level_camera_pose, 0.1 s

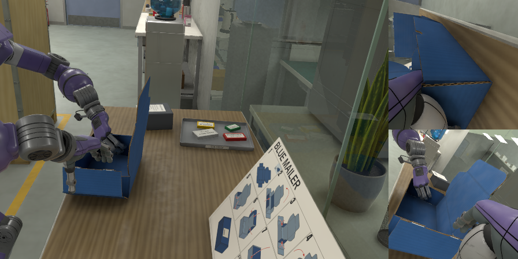R -223 474 728, 10 97 24, 36 -26 90, 96, tips 15 -11 123, 21 102 125, 4 104 125, -12 104 122. L -217 610 1096, 70 71 9, -7 -7 100, 6, tips 13 -36 123, 21 -57 124, 5 -57 124, -13 -57 121. Base. Camera 636, 3 42 91, 100 -8 0
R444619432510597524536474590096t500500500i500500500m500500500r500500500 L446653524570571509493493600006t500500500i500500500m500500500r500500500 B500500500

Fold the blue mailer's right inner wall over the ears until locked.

R442626431515594531539466585078t499512501i500489500m500488500r500488500 L446655524572569510493493600000t504490497i500502499m500502499r501501500
